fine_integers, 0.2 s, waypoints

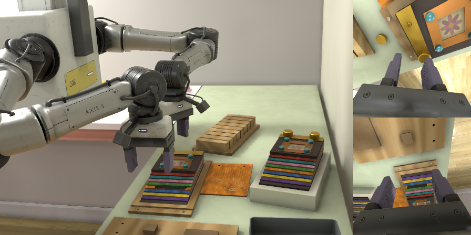R 407 -375 142, 0 0 -100, -100 0 0, 70. L 385 -66 98, 1 0 -100, -59 -81 -1, 40. Base. Camera 690 -1206 524, -24 92 -30, 97 23 -6
40739,-37474,14242,-22182,22234,-31,7000,38540,-6567,9770,-29837,9655,-61,3965,0,0,0

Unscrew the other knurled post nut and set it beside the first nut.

40745,-37486,14282,-22179,22229,-30,7000,37224,-8412,9970,-25223,18618,35,3965,19,-1,1
